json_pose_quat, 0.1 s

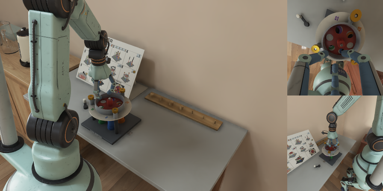R 298 128 196, 0 -1 -100, -15 -99 1, 40, tips 0 -28 147, 25 14 147, -24 14 147. Base. Camera -310 -558 847, 64 48 -59, 61 -79 1
{"arm": {"position": [0.298, 0.128, 0.196], "rotation": [0.007, 0.997, -0.076, -0.001], "gripper": 0.040, "thumb": [0.000, -0.028, 0.147], "index": [0.025, 0.014, 0.147], "middle": [-0.024, 0.014, 0.147]}, "base": [0.000, 0.000, 0.000]}

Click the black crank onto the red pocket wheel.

{"arm": {"position": [0.307, 0.188, 0.192], "rotation": [0.002, 1.000, -0.009, -0.003], "gripper": 0.041, "index": [0.024, 0.014, 0.147]}}
